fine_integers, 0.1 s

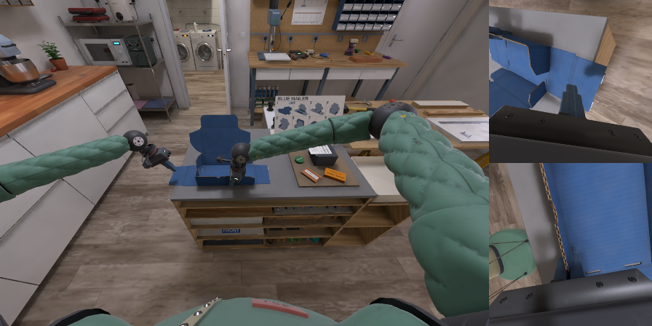R 651 51 778, 1 26 -97, 100 -1 0, 3. L 704 335 835, 5 -48 -88, 3 88 -48, 0. Base. Camera 142 1 1430, 71 -2 -71, -3 -100 0
65092,5080,77812,-20895,-20776,-2801,273,70436,33540,83498,309,29852,-7604,0,0,0,0

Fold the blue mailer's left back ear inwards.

65051,5074,77016,-20914,-20733,-2740,17,69649,37580,81400,132,30162,-7975,0,-9,3,3
